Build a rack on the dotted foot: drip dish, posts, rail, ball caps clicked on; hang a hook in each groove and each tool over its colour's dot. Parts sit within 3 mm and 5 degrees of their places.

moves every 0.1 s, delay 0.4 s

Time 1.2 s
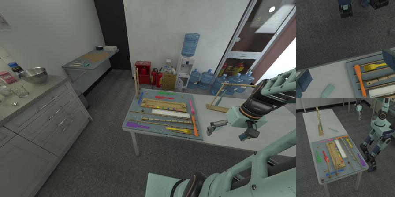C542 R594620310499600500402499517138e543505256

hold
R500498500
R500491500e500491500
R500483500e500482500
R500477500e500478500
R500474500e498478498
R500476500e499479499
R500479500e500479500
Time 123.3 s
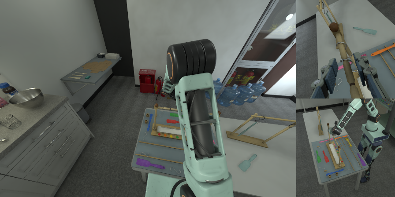C542 R587632359581557486474514405037e525528310

R499499500
R492492501
R484485502
R478482496502501500500
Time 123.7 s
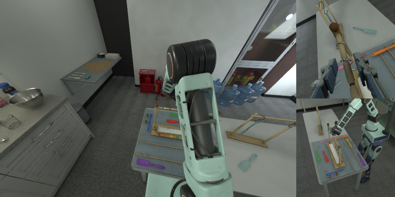C542 R587632359581557486474514405037e525528310

R474482487505504499497
R473486471509507499500
R471491458512509499500
R469496453515511499500
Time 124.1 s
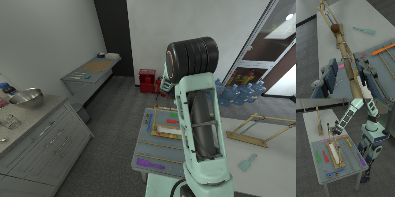C542 R582627359581557486474515405037e524526308

R466501456516512499500
R461512466517514500500
R457523478517516502500
R457534494516516504500
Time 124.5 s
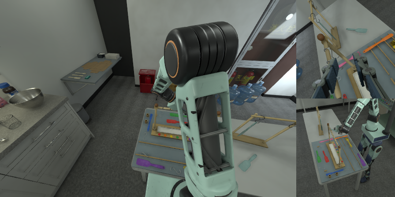C542 R570622345581558487464530411034e522519297

R459540507515514505500
R461543513515513506500
R462544514515513507500
R462543514514513508500
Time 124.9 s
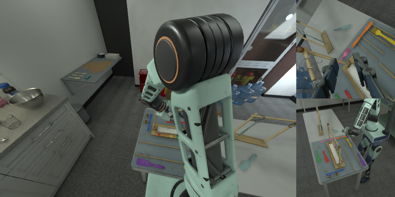C542 R552629332577562486447550431034e517516290

R462542515513513510500
R461543515512514513500
R462542515512515516500
R462542515511516519500
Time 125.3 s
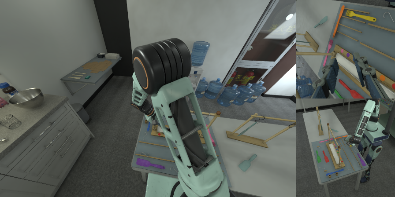C542 R535647337569571486432558456034e507525299

R462541514511517521500
R463540514510517522500
R463540515510516522500
R465538515510515521500
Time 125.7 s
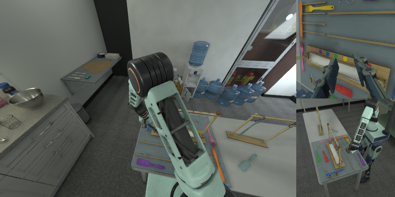C542 R518666344551585486414549484034e502534307

R467535513509514520500
R475526509507511516500
R484517507505508511500
R492508503503504506500
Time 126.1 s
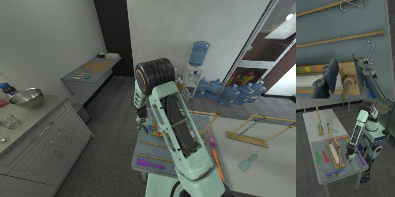C542 R501684350519598491403520513034e506540314

hold
hold
hold
hold
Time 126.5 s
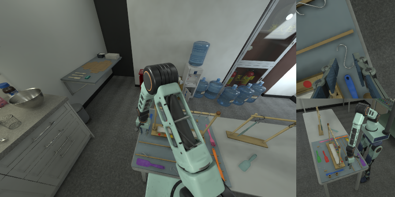C542 R492694354499600499404500529034e511545321

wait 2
R500512505
R499523509
R499525508
R499519506
